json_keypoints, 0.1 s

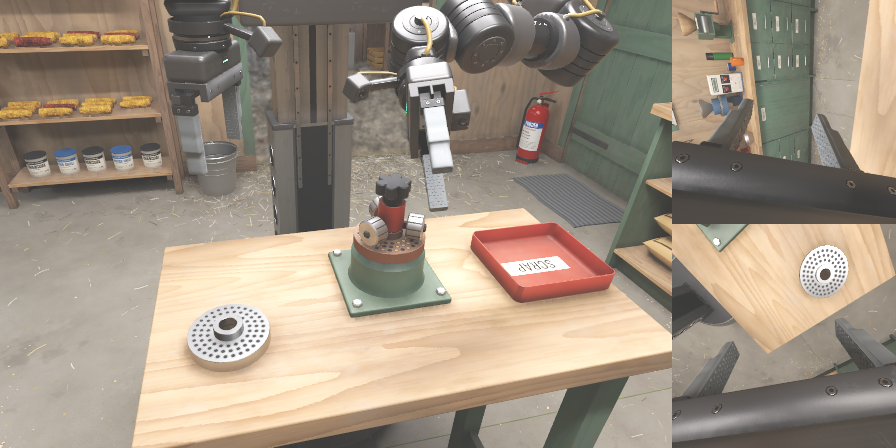R 456 -248 242, 0 0 -100, 90 -43 0, 110. L 637 -25 248, 84 -20 -51, -44 29 -85, 68. Base. Camera 1030 -253 462, -82 24 -52, 27 96 1
{"right": {"points": [456.2, -248.9, 361.8, 397.8, -220.4, 241.8, 515.1, -276.5, 241.7]}, "left": {"points": [536.4, -0.8, 309.3, 617.4, -12.3, 211.1, 656.4, -37.8, 285.5]}, "base": [0.0, 0.0, 0.000]}

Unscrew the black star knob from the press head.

{"left": {"points": [531.9, 6.1, 312.1, 615.4, -6.0, 216.1, 637.7, -59.0, 282.5]}, "base": [-0.1, 0.0, 0.000]}
